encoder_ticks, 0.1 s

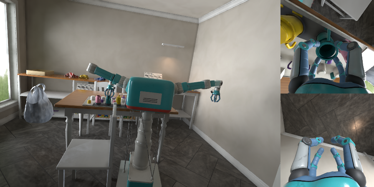R joints 67 98 -77 35 110 -93 -28, 306 -802 193, -1 1 -100, 95 -32 -1, 31, tips 0 -22 123, 22 0 123, 0 22 123, -22 0 123. L joints 65 110 -69 137 -85 80 -145, 278 437 121, -8 13 -99, -98 15 9, 53, tips 0 33 123, 33 0 122, 0 -33 122, -33 0 123. Torso joints 357. Base. Camera -1401 133 509, 98 -3 -19, -1 -99 12
2813,3164,1175,2450,3297,994,1730,31,0,-22,123,22,0,123,0,22,123,-22,0,123,2783,3299,1261,3606,1085,2954,394,53,0,33,123,33,0,122,0,-33,122,-33,0,123,357,0,0,2048

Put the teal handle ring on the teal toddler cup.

2813,3164,1175,2449,3297,994,1730,31,0,-22,123,22,0,123,0,22,123,-22,0,123,2770,3344,1250,3607,1104,2877,346,38,0,11,114,2,0,108,0,-2,109,-1,0,108,357,0,0,2048
